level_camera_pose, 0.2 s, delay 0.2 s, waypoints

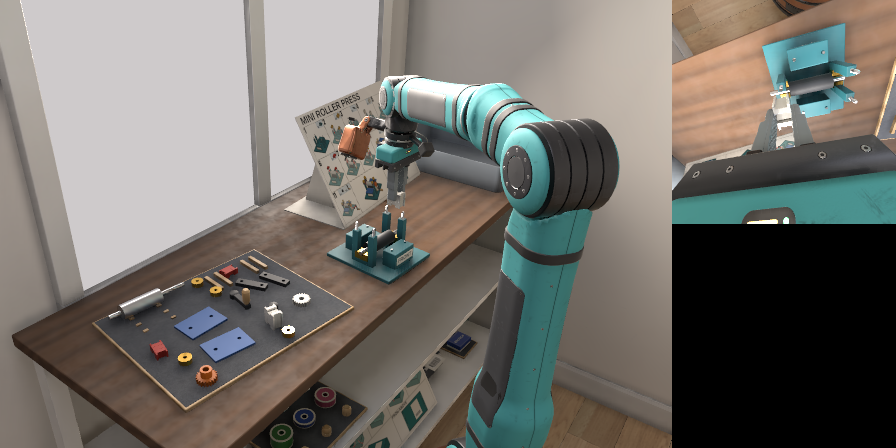R 146 593 1255, 0 100 0, -66 0 -75, 20. Camera 740, 1 47 88, 100 -2 0
R536648564500600500434500425020

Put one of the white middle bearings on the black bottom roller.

R536653564500600500434500425000
